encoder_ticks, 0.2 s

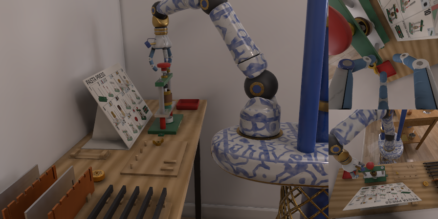R joints 21 26 -25 76 11 80 16, 453 -308 1041, 1 -1 -100, 47 -88 1, 44, tips 0 -27 146, 28 16 146, -27 16 146. Torso joints 461. Base. Camera 207 1108 1273, 17 -94 -29, -99 -16 -5
2286,2342,1758,2912,2173,2959,2227,44,0,-27,146,28,16,146,-27,16,146,461,0,0,2048

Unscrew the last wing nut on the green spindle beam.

2288,2306,1752,2966,2160,2941,2207,49,0,-34,147,29,16,146,-28,16,146,461,0,0,2048
